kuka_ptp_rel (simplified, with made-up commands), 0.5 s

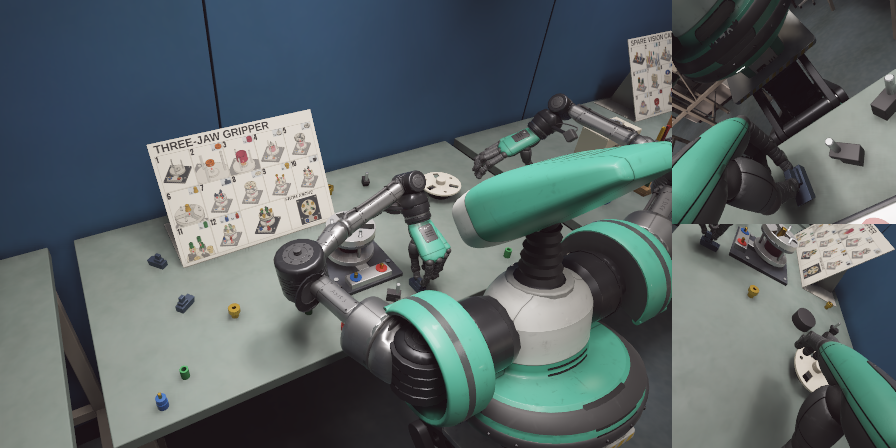R joints -26 109 40 81 138 -76 -68, 519 -399 113, -1 0 -100, 38 92 0, 96, tips 15 -35 109, 21 128 109, 4 128 110, -13 129 106, -30 124 85. L joints 97 18 -81 95 121 -103 -95, 365 -14 38, 0 0 -100, 100 4 0, 0, tips 15 -36 124, 16 -58 125, 6 -44 69, -9 -40 61, -21 -40 55. Torso joints 163. Base. Camera -258 560 840, 69 -38 -62, -47 -88 2

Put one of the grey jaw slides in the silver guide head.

R: PTP_REL {A1 0.12, A2 -0.03, A3 0.01, A4 0.08, A5 -0.06, A6 -0.04, A7 0.10}
R: GRIP(95.7)
L: PTP_REL {A1 3.45, A2 1.29, A3 2.60, A4 -0.49, A5 4.19, A6 -0.32, A7 5.20}
L: GRIP(0.4)
L: SET_middle({middle_x 0.1, middle_y -0.2, middle_z -5.1})
L: SET_ring({ring_x -0.9, ring_y -0.9, ring_z -4.1})
L: SET_little({little_x -0.7, little_y -0.6, little_z -2.6})
